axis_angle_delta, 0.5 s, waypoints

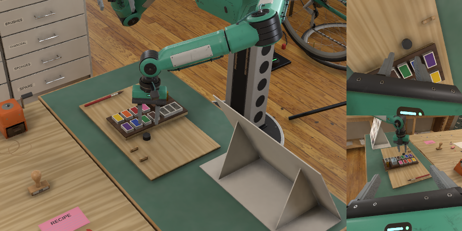R 528 -125 1075, 42 85 -31, 91 -37 19, 110. L 714 288 872, 12 5 -99, 77 -64 6, 44. Camera 1593 1439 1975, -52 -61 -60, -76 65 0

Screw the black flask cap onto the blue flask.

right position: -0.1 -0.1 0.0; rotation: 0.48 -0.80 0.37 0.1
left position: 2.1 1.6 -1.8; rotation: -0.30 0.53 0.79 12.0
